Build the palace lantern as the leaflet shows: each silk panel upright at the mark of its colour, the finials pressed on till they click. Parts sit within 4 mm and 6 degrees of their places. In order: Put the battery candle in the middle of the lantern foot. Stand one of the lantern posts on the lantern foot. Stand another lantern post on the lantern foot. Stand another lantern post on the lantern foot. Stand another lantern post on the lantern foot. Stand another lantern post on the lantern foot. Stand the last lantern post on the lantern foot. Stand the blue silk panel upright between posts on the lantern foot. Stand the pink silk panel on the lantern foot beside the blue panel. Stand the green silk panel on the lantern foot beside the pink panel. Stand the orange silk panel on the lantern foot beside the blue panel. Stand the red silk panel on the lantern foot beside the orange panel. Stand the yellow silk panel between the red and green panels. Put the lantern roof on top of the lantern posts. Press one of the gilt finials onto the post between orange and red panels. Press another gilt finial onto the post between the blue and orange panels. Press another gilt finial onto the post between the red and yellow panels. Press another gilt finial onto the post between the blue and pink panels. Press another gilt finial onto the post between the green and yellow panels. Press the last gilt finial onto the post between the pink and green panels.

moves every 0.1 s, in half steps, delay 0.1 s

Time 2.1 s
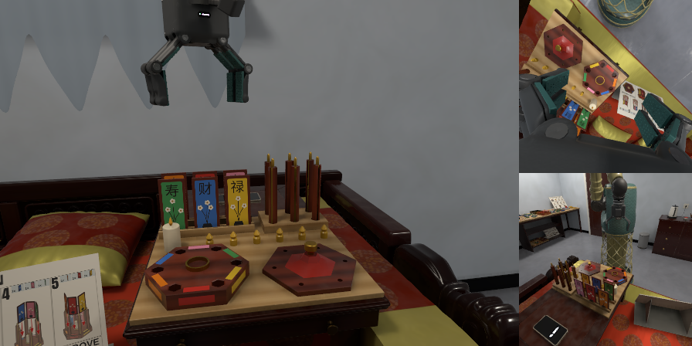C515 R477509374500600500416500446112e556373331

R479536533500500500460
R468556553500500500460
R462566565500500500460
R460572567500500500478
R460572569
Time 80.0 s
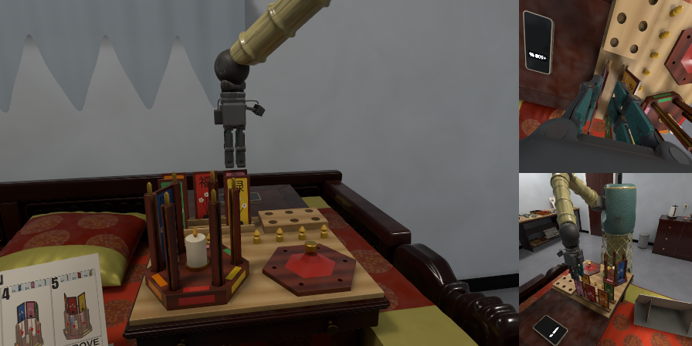C515 R481549460500600500515500401024e565432397

hold
hold
hold
hold
R500520500
R500540500
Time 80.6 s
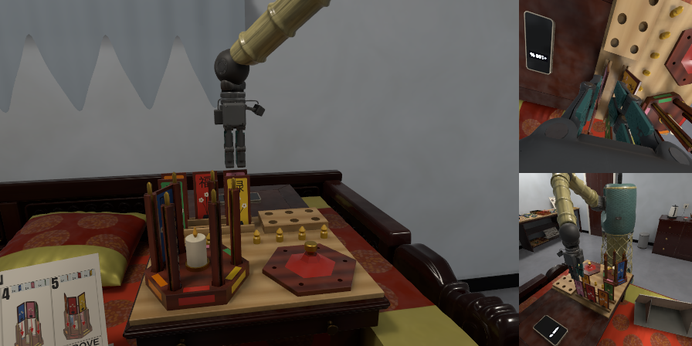C515 R481551459500600500515500401024e565433397

R500546500
R500536500
R500518498
hold
hold
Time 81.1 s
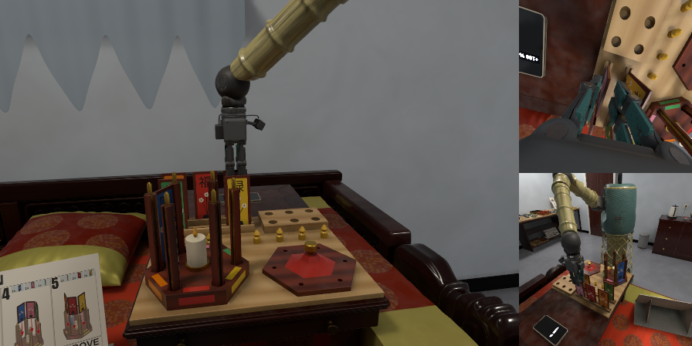C515 R482558459500600500515500401024e563437399

R500500500500500500476
hold
hold
hold
hold
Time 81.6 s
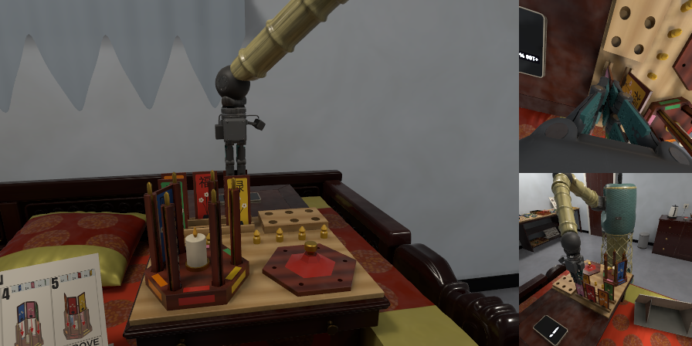C515 R482558459500600500515500401003e563437399

hold
R500478500e510492500
R500452500
R500426498
R500410498
R500402498
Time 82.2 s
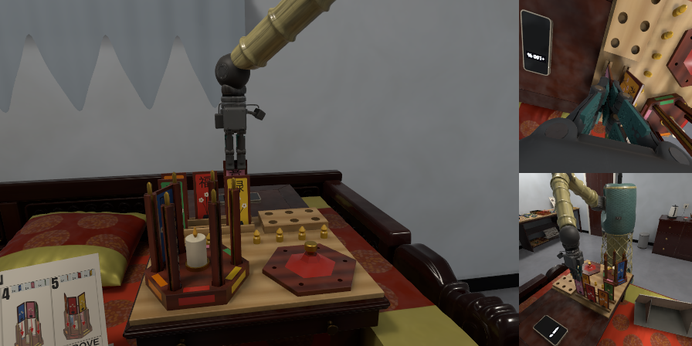C515 R482547460500600501515501401003e566429396

R500400498
R496402492e519458479
R493404482
R487416462
R480428441
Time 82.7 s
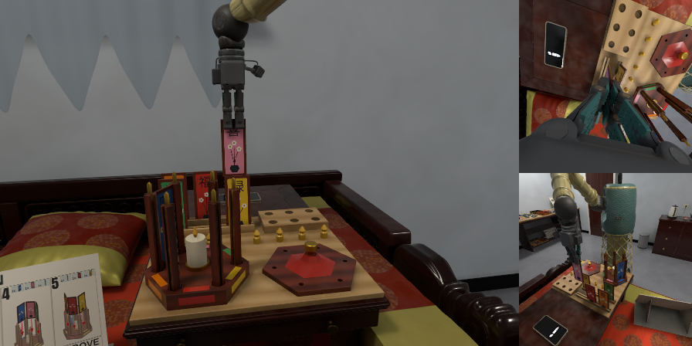C515 R481520457499600501515501401003e571416389

R474448423
R471466413
R467476409e495460468
R467478407
R469480409
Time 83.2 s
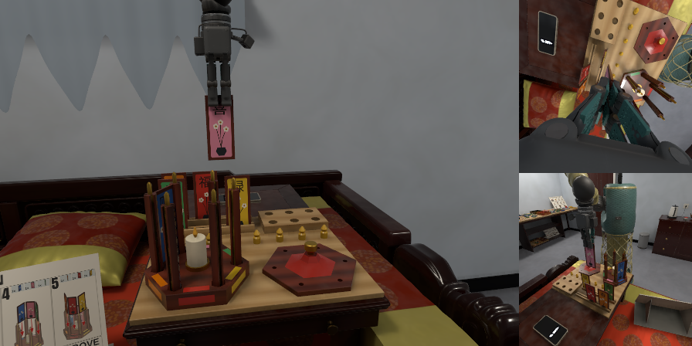C515 R474508434500600501515501401003e570402379

R469478409
R469478409
R472480417
R478486437
R487490460
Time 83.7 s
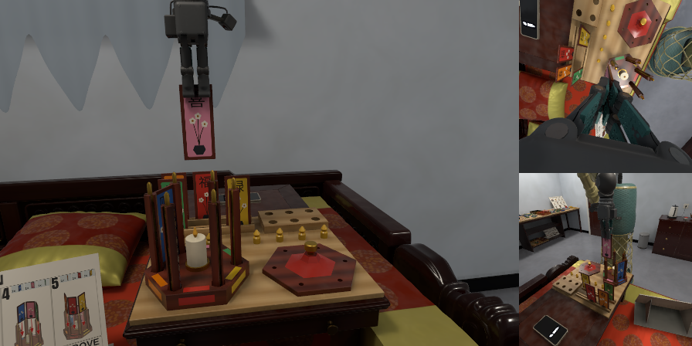C515 R466503410500600501515501401003e566393369

R493496480
hold
R500500500
hold
hold
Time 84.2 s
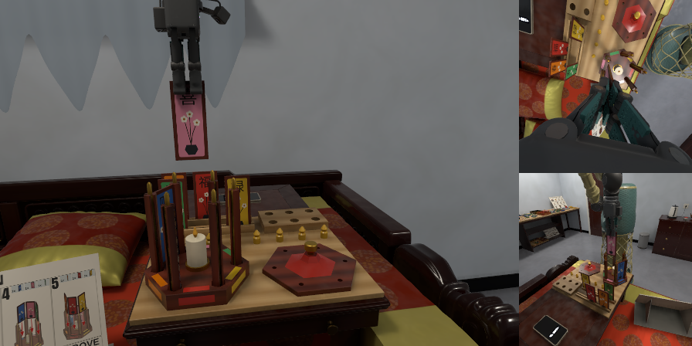C515 R465502406500600500515500401003e566392368

hold
hold
R500516500e500510510
R500534502
R500546502
R498544500
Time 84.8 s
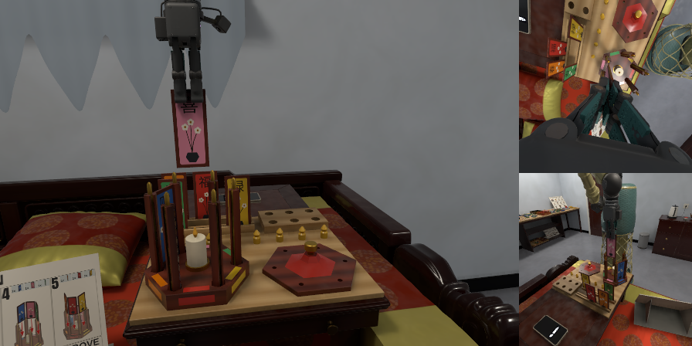C515 R465509407500600500515500401003e565395370

R500532498
R500520498
R500514500
R500510500
R500506500
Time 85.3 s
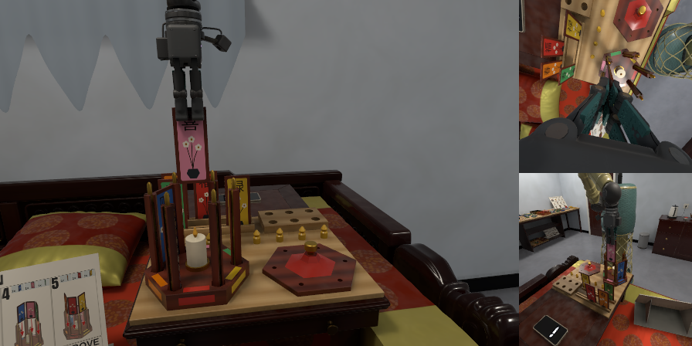C515 R465515407500600500515500401003e563397371

hold
hold
hold
R500522498
R500550498
R500570500
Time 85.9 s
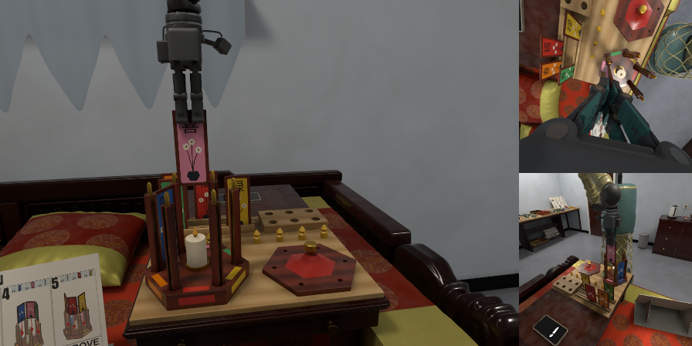C515 R465519406500600500515500401003e561399372

R500576500
R500578498e475534521
R500578498e475536521
R500580500e471536519
R498574500e474534515
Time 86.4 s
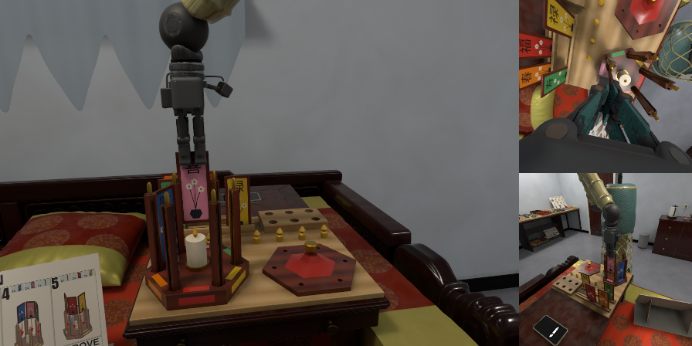C515 R465540406500600500515500401003e553409378

R498556498
R500536498
R502514500
hold
hold
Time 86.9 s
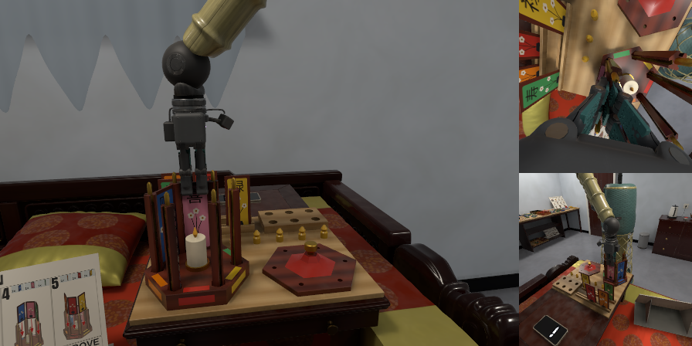C515 R465551406500600500515500401003e550413379

R500502498500500500518
hold
hold
hold
hold
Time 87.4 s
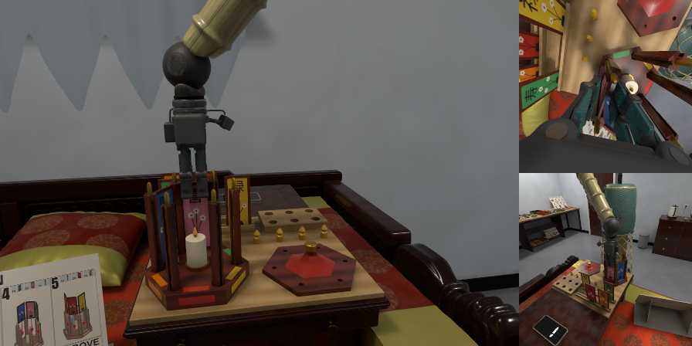C515 R465552406500600500515500401024e550413379

hold
R498478500
R498456502
R498432502
R494422508
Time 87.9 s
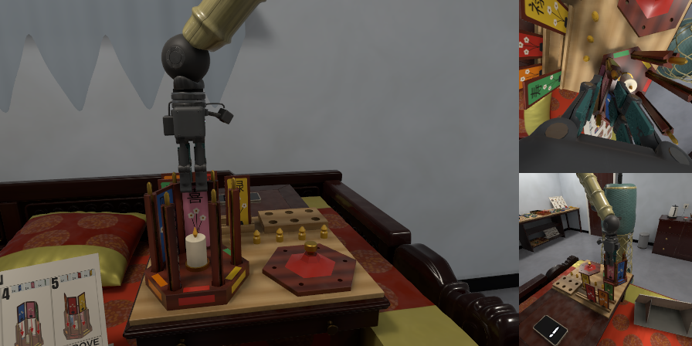C515 R465545407500600500515500401024e553409377

R479440533
R464472559e491526520
R456504575e475550531
R454524579e463562531
R454530575e457570529
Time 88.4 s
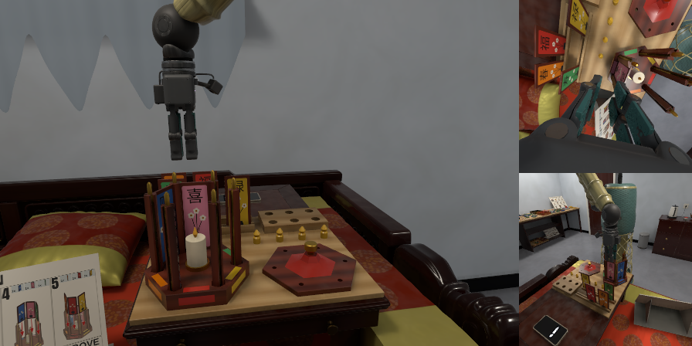C515 R457536420500600500515500401024e549416382

R454530573e457570525
R458538567e457570523
R464546557e461568519
R477544535e472552513
R488534516e484532508
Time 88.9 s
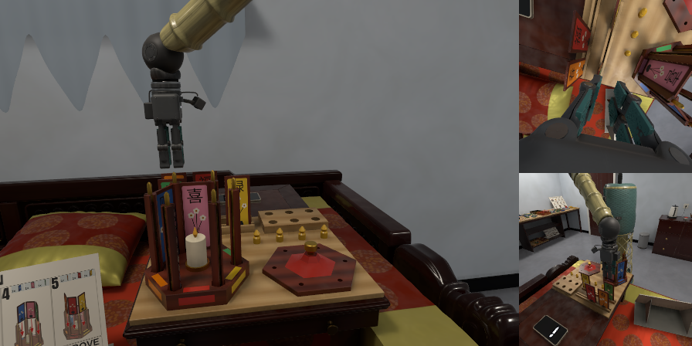C515 R445546438500600499515499401024e539435387

R496518504
hold
hold
hold
hold
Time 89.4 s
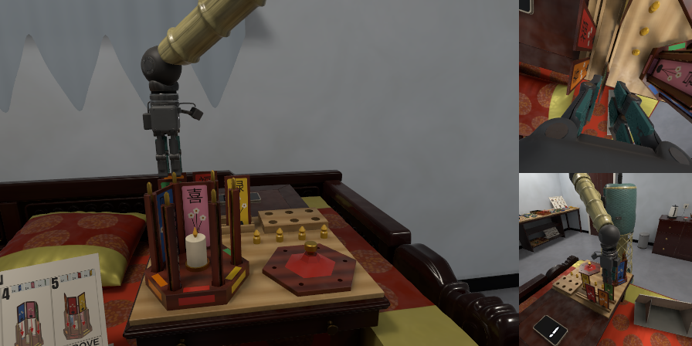C515 R444549439500600500515500401024e538436388

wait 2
R500520500
R500540500
R498544500
R498536500
R500520498
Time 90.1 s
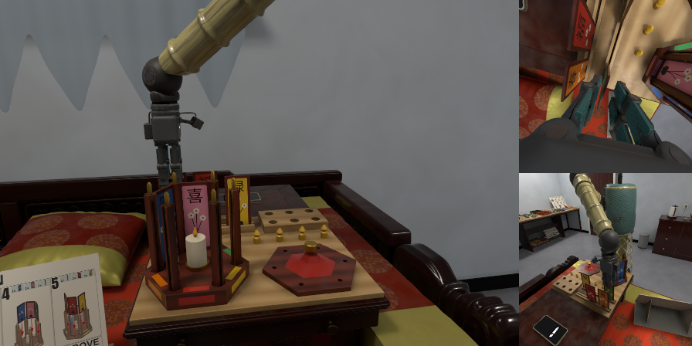C515 R444557439500600500515500401024e536441389

hold
hold
R500498500500500500476
hold
hold
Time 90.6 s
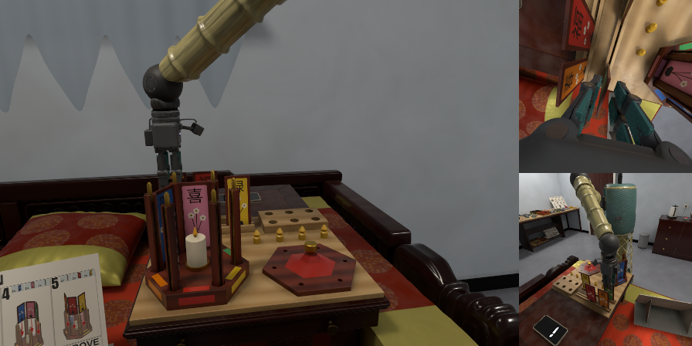C515 R444558439500600500515500401019e536441389

hold
hold
hold
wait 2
R500476498
R502448498
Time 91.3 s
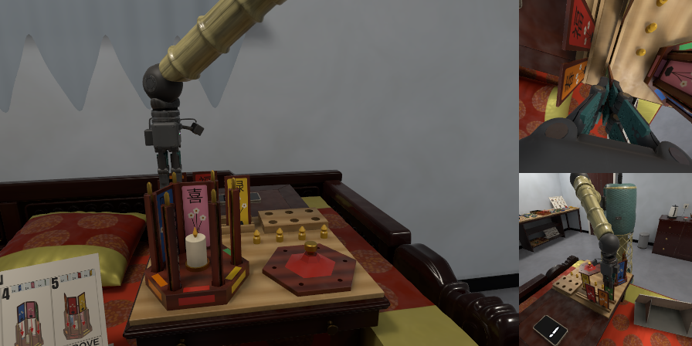C515 R444557439500600500515500401003e536440389

R508420494500508500500
R514408488500516500500
R527408481500524500500e535428479
R539420471498532498500e541426477
R547428465498536498500
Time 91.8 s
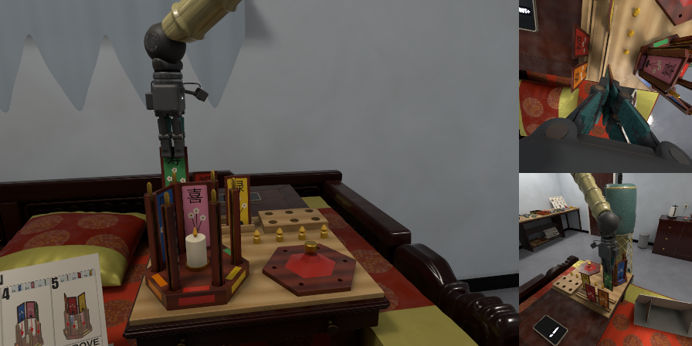C515 R450534435499600501497501400003e544422383

R551432461500536500500
R553434458500536500500
R553436458498536498500
R553436458498538498500
R551438455498538498500
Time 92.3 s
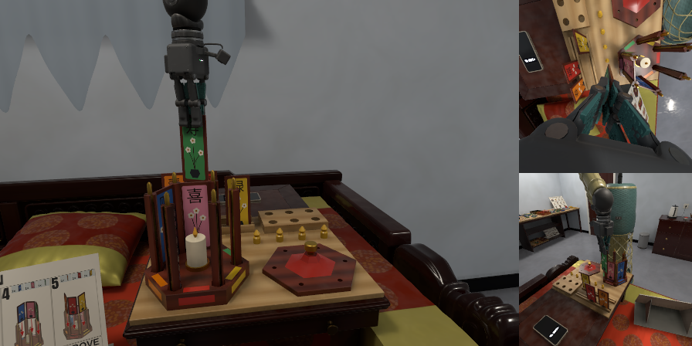C515 R465516424499600501462501407003e556400371

R549436451498536500500
R547436449498536500500
R542436445498536498500e534442439
R536442441498536498500e528446435
R524464435500534498500e512454434
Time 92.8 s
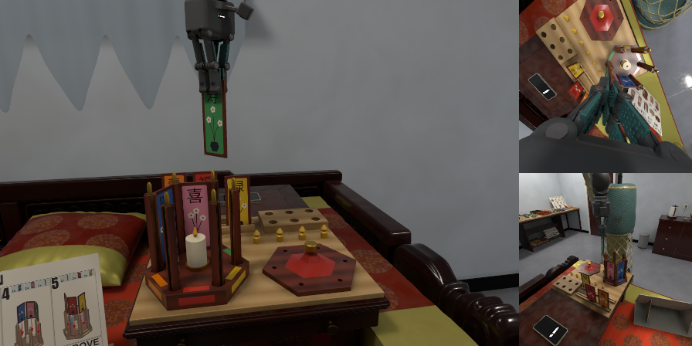C515 R478499410499600501433500426003e567382355

R512490434500530498500
R503518456498520498500
R500534484498510500500
R500528498
hold
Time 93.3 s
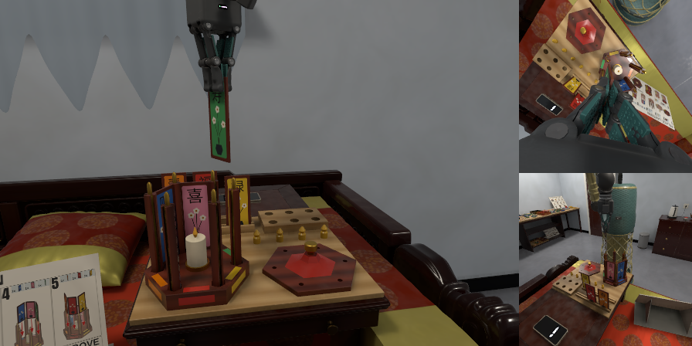C515 R480503400500600500422500438003e565378347

R500496498
hold
hold
hold
hold
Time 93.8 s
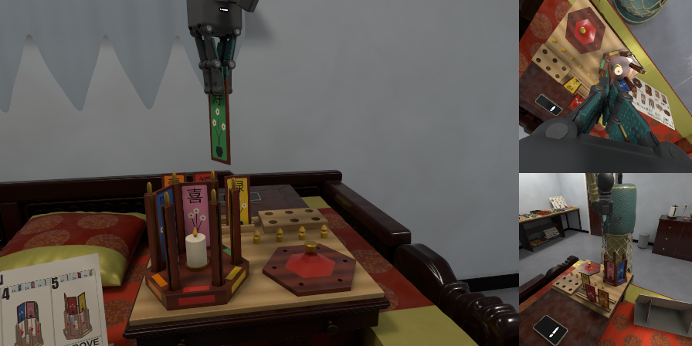C515 R480502400500600500422500438003e565378347

hold
R502516502
R504534504
R502544504
R500544500
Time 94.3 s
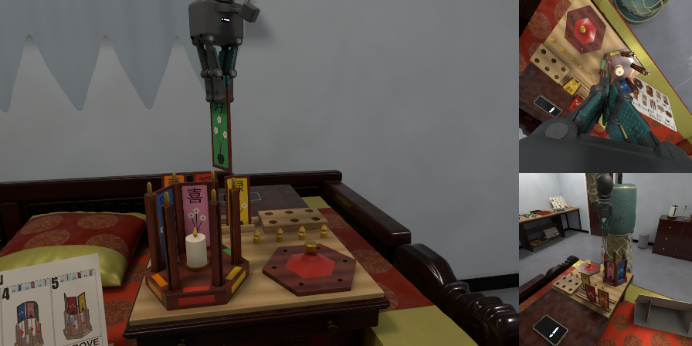C515 R481508401500600500422500438003e563380350

R500532498
R500520498
R500514498
R500512500
R500506500
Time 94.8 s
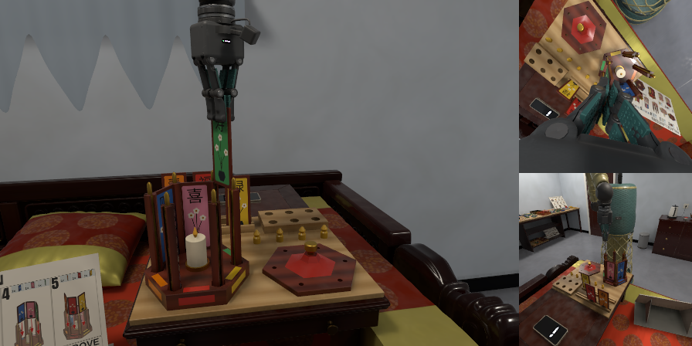C515 R481515401500600500422500438003e560382351

hold
hold
R500524498
R498550498
R498568500
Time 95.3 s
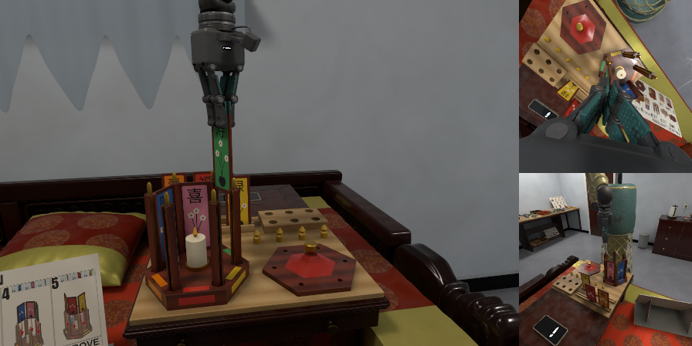C515 R481520401500600500422500438003e558384353

R498576500502502498500
R500580498e463534525
R500578498e469536529
R500578500e467536527
R500574500e467536523
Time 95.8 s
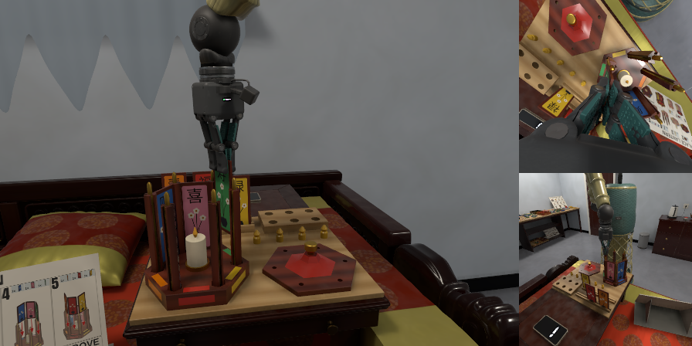C515 R481542401501600501421501438003e547394360

R500556498e475528517
R500536498e484518510
R500514498e492508504
R500504498e498502500
Re498500500
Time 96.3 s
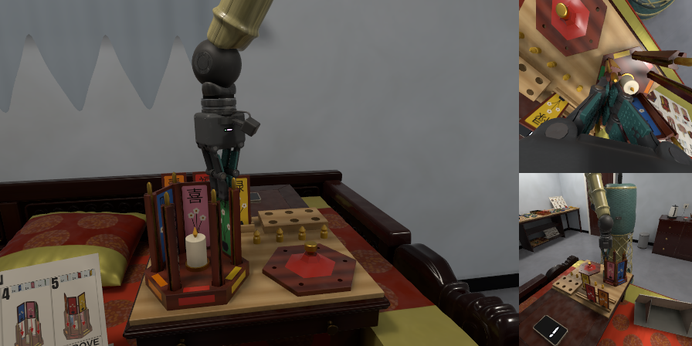C515 R481551400501600501421501438003e543399363

hold
R500502500500500500518
hold
hold
hold
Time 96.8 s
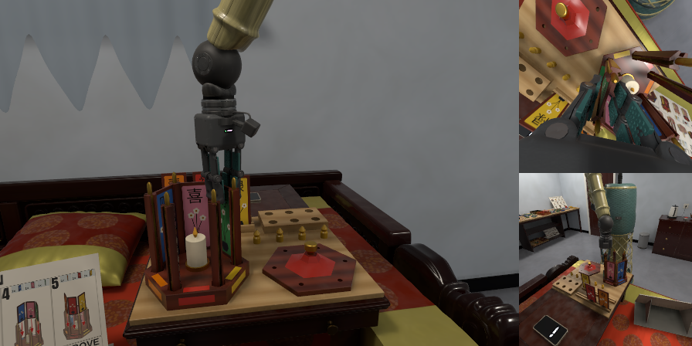C515 R481551401501600501421501438024e543399363

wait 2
R500474500
R498448502500498500500
R494426508500494500500
R485420520500486500500
R473442541498476500500
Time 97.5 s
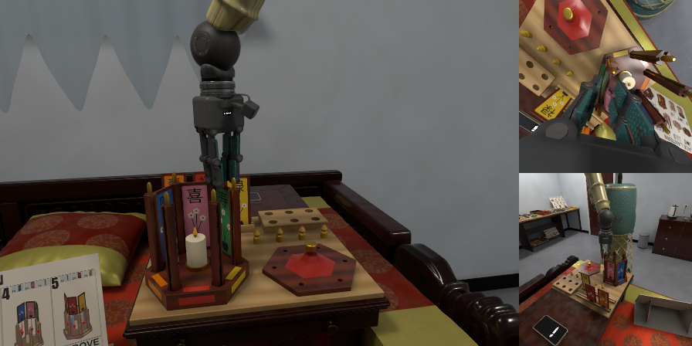C515 R480539402500600501424501436024e550393360

R462472559498468500500
R456498567500464500500
R456512565500464500500
R456514563500464500500
R456514565500464500500
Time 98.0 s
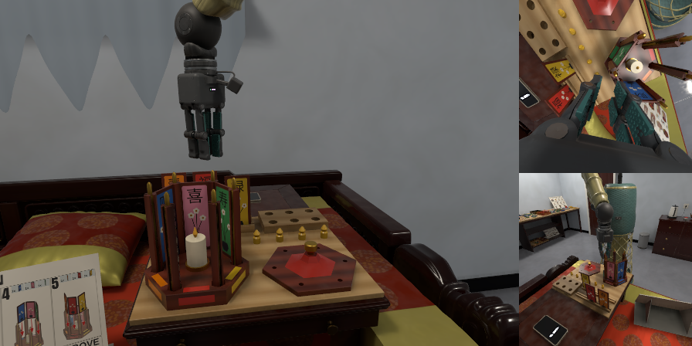C515 R468534418501600500448501415024e550405373

R456516565502464502500
R456518565502464502500
R456516563502464500500e485570542
R456516563502464500500e483572540
R456516565500464502500e475572533
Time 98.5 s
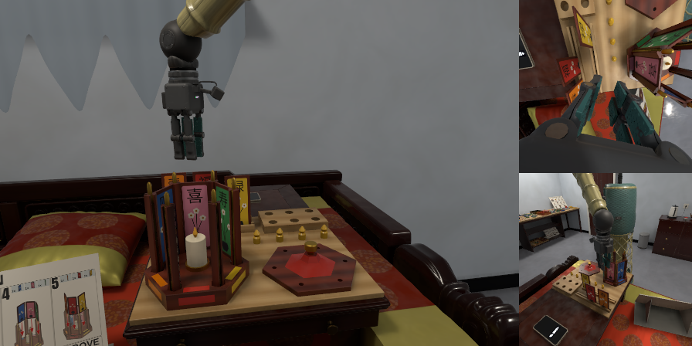C515 R455538435501600501480501402024e545424385

R456518565500464502500e471574527
R458526561502466502500e467578525
R460534557502468500500
R471538539502478500500
R481536521502490502500
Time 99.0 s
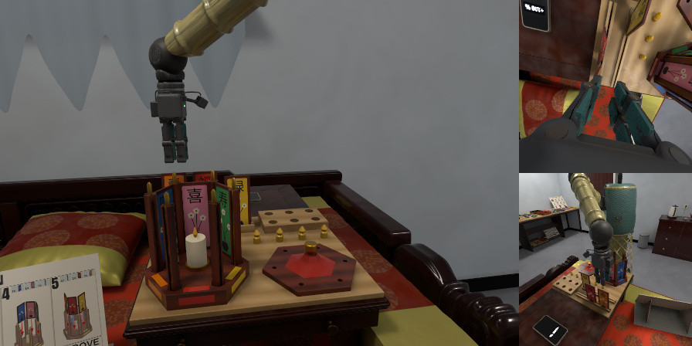C515 R444545452501600500513500401024e535445390

R494518508
R500504500
hold
hold
hold
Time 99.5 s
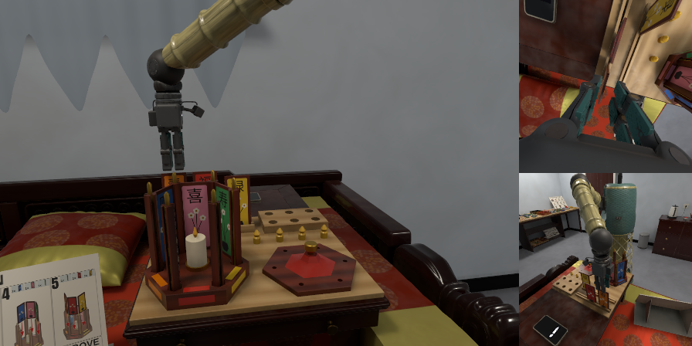C515 R442549454500600501515501401024e534447391

R500500500
hold
hold
R498520498
R496540496500498500500
R498546498
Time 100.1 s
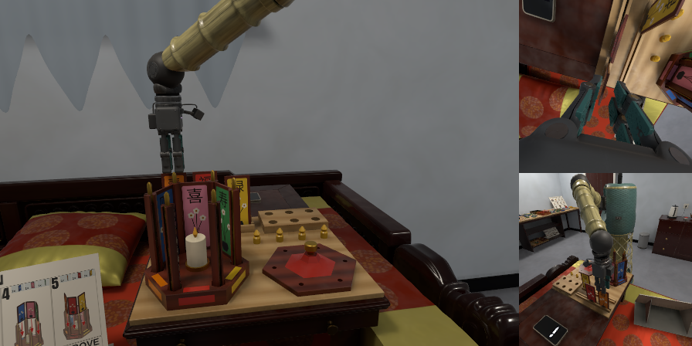C515 R442553454500600501515501401024e533450391

R500536500
R500518498
hold
hold
R500500500500500500476
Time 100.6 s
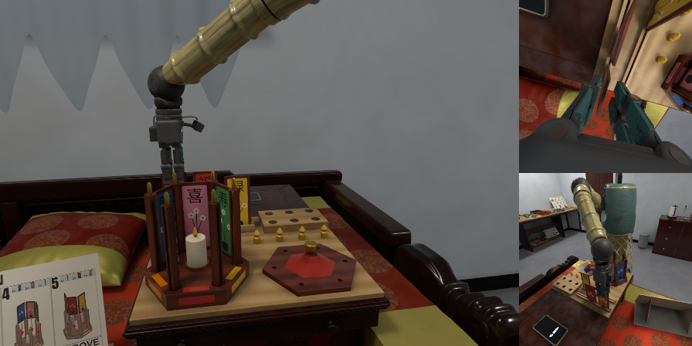C515 R442558454500600501516501401024e533452391

hold
hold
hold
hold
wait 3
R500476498
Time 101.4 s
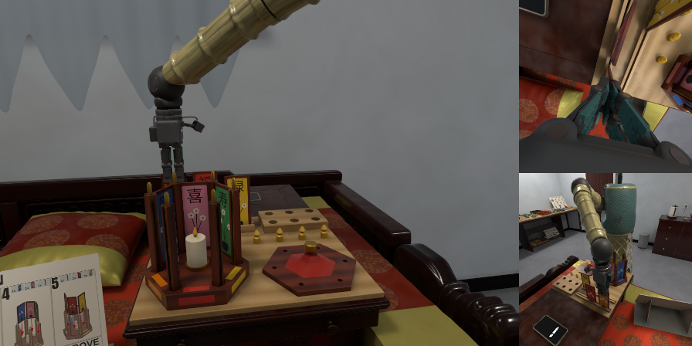C515 R442558454500600501516501401003e533453392

R498450498
R496424490500504500500
R495412478500510500500e510446486
R487412458500520500500e509434476
R482422439498528500500e501430468
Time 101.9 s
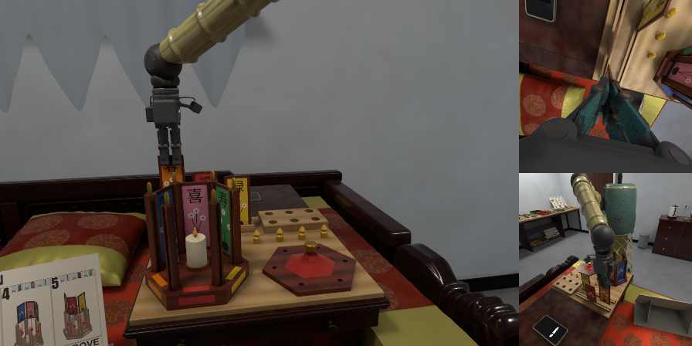C515 R441541450499600501510501400003e535439388

R478434425498532498500e495432462
R476440417498534498500e491430454
R483446413500534500500e493428452
R487444412500534500500
R494444414498532500500
